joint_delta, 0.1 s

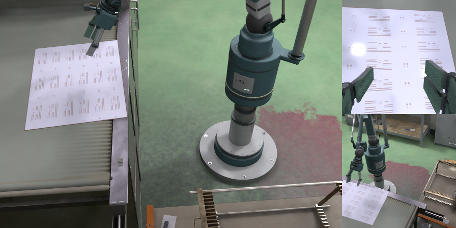R joints 31 14 112 -18 65 -154, 743 -523 1230, 22 -46 -86, -81 -58 11, 100. Torso joints 168. Camera 1762 486 2192, -60 -36 -71, -50 86 -1

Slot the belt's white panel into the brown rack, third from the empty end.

R502539522455469546500
